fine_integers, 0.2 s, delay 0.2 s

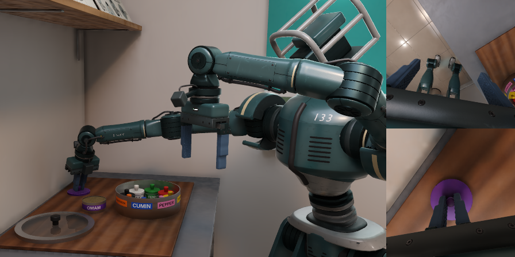R 435 -744 894, 5 -30 -95, -99 -16 0, 14. L 460 5 1154, 0 0 -100, 0 -100 0, 110. Base. Camera 1039 723 1361, -60 -78 -15, -80 61 3
43458,-74378,89443,22238,-18943,3442,1429,45953,483,115366,31399,26,18,11000,0,0,0

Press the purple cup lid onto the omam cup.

43467,-74380,91844,22240,-18921,3371,3,46010,388,115362,31410,26,9,11000,-5,1,-1
